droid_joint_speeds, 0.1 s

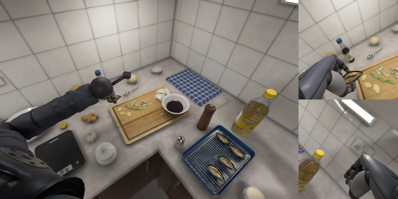R joints 78 70 -73 121 34 -70 69, 586 -328 317, 40 -8 -91, 89 -20 40, 0, tips 21 44 80, 17 48 125, 6 44 74, -10 40 66, -22 39 60. L joints 14 59 -18 126 20 -99 95, 479 397 166, 22 -4 -97, -50 -86 -8, 18, tips 15 -23 124, 15 -66 125, 7 -45 65, -10 -43 58, -22 -41 53. Torso joints 846. Base. Head 25 46. Camera 123 34 649, 63 29 -72, 42 -91 0

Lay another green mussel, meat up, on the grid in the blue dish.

[0.00, 0.00, 0.00, 0.00, 0.00, 0.00, 0.00, 1.00, 0.000, 0.000, 0.000, 0.000, 0.000, 0.000, 0.000, 0.000, 0.000, 0.000, 0.000, 0.000, 0.000, 0.000, 0.000, 0.54, -0.47, -0.51, 0.00, -0.14, -0.13, -0.47, 0.97, 0.000, 0.000, 0.000, 0.000, 0.000, 0.000, 0.000, 0.000, 0.000, 0.000, 0.000, 0.000, 0.000, 0.000, 0.000, 0.000, 0.000, 0.000, 0.00, 0.00, 0.00]
